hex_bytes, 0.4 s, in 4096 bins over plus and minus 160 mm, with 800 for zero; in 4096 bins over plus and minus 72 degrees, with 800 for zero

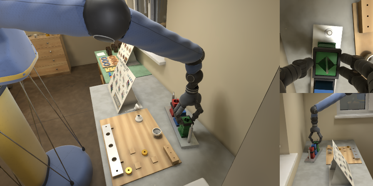R 238 596 641, 0 100 -1, -99 -1 -14, 53, tips 0 -38 176, 15 37 178, -15 37 178. Base. Camera 1471, -2 54 84, 100 4 0

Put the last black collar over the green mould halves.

7FD7F39047FF7FE80EBF8800800800800800800800800800800800800
